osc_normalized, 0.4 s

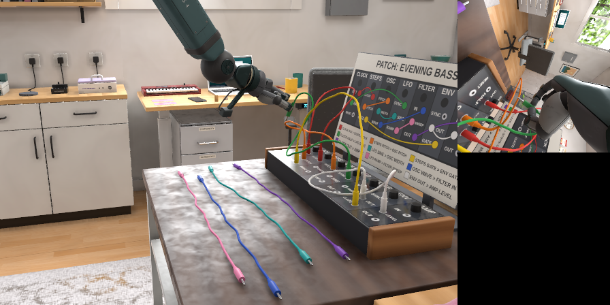R 806 -71 982, 63 -61 -48, 69 72 0, 0, tips 19 36 107, 20 55 109, 7 45 63. Camera -10 -821 1188, 61 75 -28, 77 -63 -1

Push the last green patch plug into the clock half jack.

[0.097, -0.043, -0.330, -0.164, -0.040, 0.057, 1.00, 0.000, 0.000, 0.000, 0.000, 0.000, 0.000, 0.000, 0.000, 0.000]
